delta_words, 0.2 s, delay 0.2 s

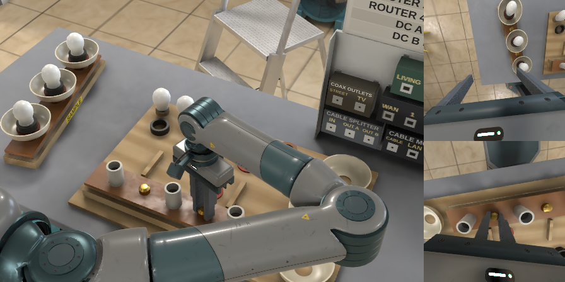R -24 986 803, 0 100 0, -71 0 70, 22. L -590 712 1193, 0 100 0, 91 0 -43, 128. Base. Camera 1917, 0 70 72, 100 1 0

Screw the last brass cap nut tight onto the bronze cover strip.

R right 0 cw 62 close 10 L right 0 B500500500
